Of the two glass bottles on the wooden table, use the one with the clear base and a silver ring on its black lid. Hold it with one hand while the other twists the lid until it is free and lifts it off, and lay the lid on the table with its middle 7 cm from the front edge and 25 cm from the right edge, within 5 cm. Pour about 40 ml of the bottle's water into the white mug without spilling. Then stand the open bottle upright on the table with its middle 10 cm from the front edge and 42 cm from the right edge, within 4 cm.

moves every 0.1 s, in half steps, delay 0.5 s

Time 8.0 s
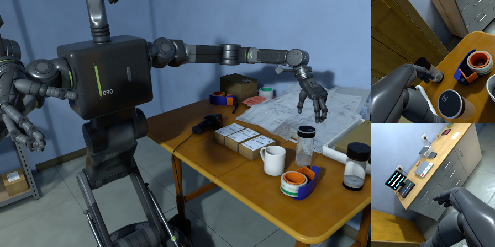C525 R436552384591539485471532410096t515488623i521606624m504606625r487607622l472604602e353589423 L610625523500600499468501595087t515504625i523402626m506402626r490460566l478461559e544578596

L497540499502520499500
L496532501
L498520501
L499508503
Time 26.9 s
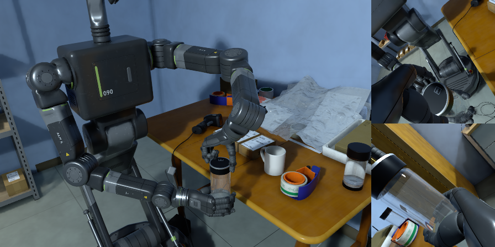C525 R526662460592504540540500408022t515524622i520566623m505557623r488561620l473585610e399643481 L518630457499600499571500430073t515497625i523409626m507409626r490460566l478461559e536568511

Lt500501500i500504500m500500499
Li500504500
Li500500499m500501500
Lt500484499i499506499m500509499r500500499l501500499
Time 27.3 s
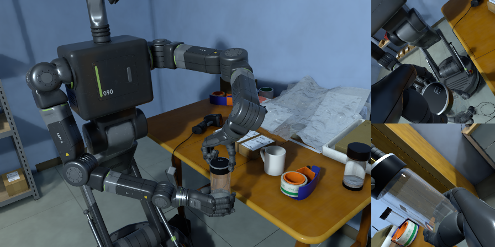C525 R526662460592504540540500408022t515524622i520566623m505557623r488561620l473585610e399643481 L518630457499600499571500430063t515493625i524414626m506415626r490460566l478461559e536568511

Lt501468496i498514499m499516497r500500497l501500497
Lt503458491i498520498m499520495
L498498501499476498500t503460491r500500497l501500497e510492516
L498498501500436500500t503459490i499522496m500522494r500500497
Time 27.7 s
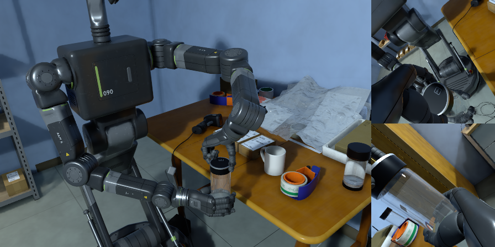C525 R526662460592504540540500408022t515524622i520566623m505557623r488561620l473585610e399643481 L518630457499600499571500430063t515495625i524417626m506416625r490460566l478461559e536568511

Ri500491499m500492497r501493497 L498496501500404500500r500500497l500500498
L499498503501392502500i498522496r500500497l500500498e549500582
L499496503501386502500
Rr501495498 L498496501501386502500r500499498l500499498
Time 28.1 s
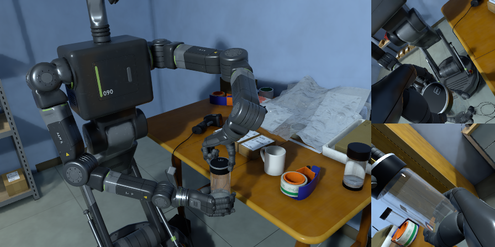C525 R526662460592504540540500408022t515524622i520566623m505557623r488561620l473585610e399643481 L518630457499600499572500430058t515491624i524418626m506418625r490460563l479461557e536568511

L497496499500388500500e533480590
L497496499502388499500
L498496501501398502500r499499499l500499499
Re501502504 L496498501501414502500e507452544
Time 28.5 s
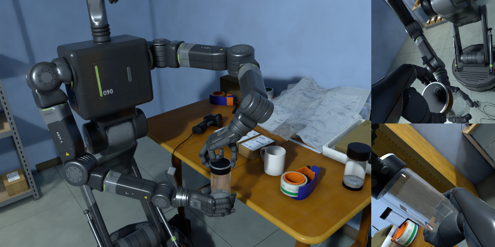C525 R526662460591504540540501408023t515524622i521567623m505557624r488560619l473585610e399642480 L518630457499600500599500488057t514491625i525419625m506418625r490460559l479461554e544568523

L498498501500428500500
L497496499499436498500t505459490r500499499l500499499e492432503
L496498501500440500500e491440499
L494498502502444499500e496472499
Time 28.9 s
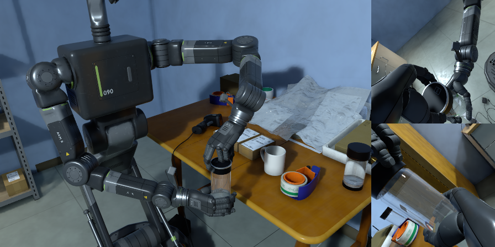C525 R526662460591504540540501408023t515524622i521567623m505557624r488560619l473585610e399642480 L518630457499600501579500561057t514491625i525419625m506418625r490459558l479459552e551563541

L495498504503444501500r500499499e503510508
L499498503503442501500e509540512
Re501500502 L498498501502428499500e508566505
Rt503529492i499489498r500495499 L498498501502412499500e503568486
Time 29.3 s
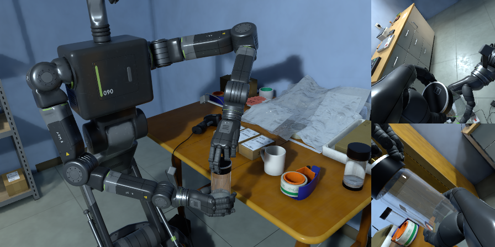C525 R526662460591504540540501408023t515524622i521567623m505557624r488560619l473585610e399643480 L518630457499600500540501592057t515491625i524419625m506418625r490458557l478458551e551553547

L498498501502400499500
L497496499503394501500
L497496499503390501500e477512413
L497498499504386501500
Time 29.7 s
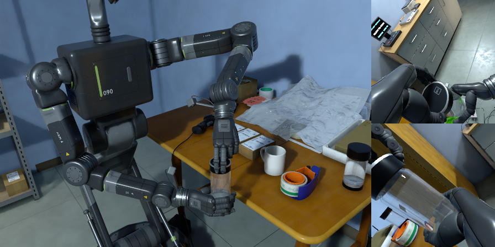C525 R526662460592504540540500408023t515524622i521567623m505557624r488561619l473585610e399643481 L518630457498600500501500600057t515491625i524419625m506418625r490457556l478458551e551553548

L496498501504388501500e459504400
L494496502504388501500
L494496502504388501500e451488411
L494498502505388502500e446460415
